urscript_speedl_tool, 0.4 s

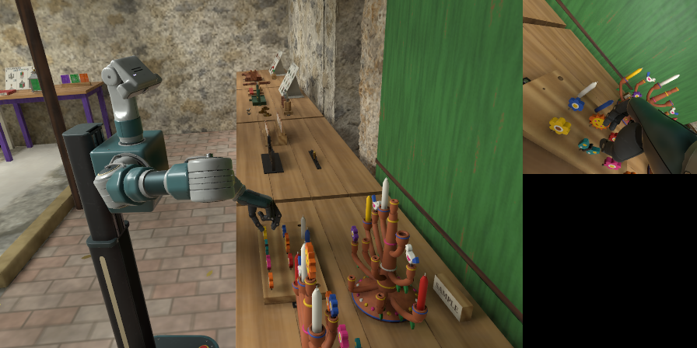R -20 630 1028, 19 96 -19, 98 -18 6, 21, tips 15 28 124, 24 65 125, 7 65 125, -10 40 66, -21 39 60. Base. Camera 759, -2 40 92, 100 6 0

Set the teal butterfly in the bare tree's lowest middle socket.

speedl(in_tool([0.007, -0.019, 0.022, 0.00, -0.02, -0.01]), a=5)
rq_move(199)
set_thumb([0.000, 0.000, 0.000])
set_index([0.000, 0.000, 0.000])
set_middle([0.000, 0.000, 0.000])
set_ring([0.000, 0.000, 0.000])
set_little([0.000, 0.000, 0.000])
set_base([0.000, 0.000, 0.000])
